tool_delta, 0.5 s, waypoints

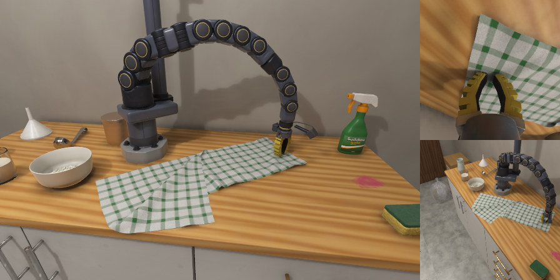R 262 376 693, -1 100 1, -79 0 -61, 11. Camera 1297, 0 43 90, 100 0 0

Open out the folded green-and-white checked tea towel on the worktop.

R500500503500500500497
